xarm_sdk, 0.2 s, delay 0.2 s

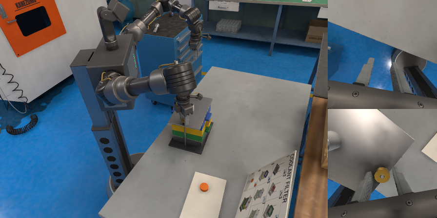R 391 -209 218, 0 0 -100, 43 -90 0, 41. L 498 360 277, 0 0 -100, -35 -94 0, 35. Base. Camera 379 -1093 1041, -8 76 -64, 100 2 -9
right.set_servo_cartesian([390.6, -208.8, 217.9, -180.0, -0.1, 25.6])
right.set_gripper_position(316)
left.set_servo_cartesian([498.5, 359.9, 276.9, 179.9, 0.1, -20.3])
left.set_gripper_position(274)
base.move(0.0, 0.0, 0.0)

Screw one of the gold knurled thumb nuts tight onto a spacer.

right.set_servo_cartesian([390.3, -208.3, 218.8, -180.0, -0.1, 47.6])
left.set_servo_cartesian([498.6, 359.8, 276.9, 179.9, 0.1, -20.3])
